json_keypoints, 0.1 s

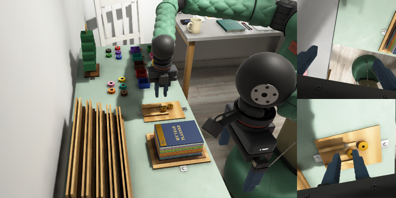R 759 -20 71, 0 1 -100, -100 8 0, 24. L 746 478 256, -1 0 -100, -8 -100 0, 110. Camera 1006 751 684, -19 -76 -62, -97 24 1
{"right": {"points": [759.0, -20.4, 191.2, 780.6, -21.6, 71.1, 737.0, -18.0, 71.2]}, "left": {"points": [746.2, 478.1, 376.2, 740.4, 413.1, 256.4, 750.7, 542.6, 256.1]}}

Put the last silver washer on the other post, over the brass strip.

{"right": {"points": [759.5, -19.8, 172.4, 781.1, -21.2, 52.4, 737.6, -17.6, 52.5]}, "left": {"points": [746.5, 478.0, 376.0, 740.6, 413.1, 256.2, 751.0, 542.6, 255.9]}}
